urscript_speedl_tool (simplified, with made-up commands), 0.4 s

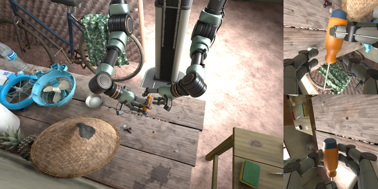R -28 659 340, 70 70 -10, -68 71 21, 23, tips 0 -21 145, 12 19 146, -12 19 146. L -4 658 392, -67 71 22, -71 -70 8, 50, tips 0 33 146, 12 -33 146, -12 -34 147. Camera 1497, -6 85 53, 100 7 0

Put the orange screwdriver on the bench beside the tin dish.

right: speedl(in_tool([0.000, 0.000, 0.000, 0.00, 0.00, 0.00]), a=5)
right: rq_move(239)
right: set_thumb([0.000, 0.000, 0.000])
right: set_index([0.000, 0.000, 0.000])
right: set_middle([0.000, 0.000, 0.000])
left: speedl(in_tool([0.000, -0.003, -0.030, 0.00, 0.00, 0.00]), a=5)
left: rq_move(154)
left: set_thumb([0.000, 0.000, 0.000])
left: set_index([0.000, 0.000, 0.000])
left: set_middle([0.000, 0.000, 0.000])
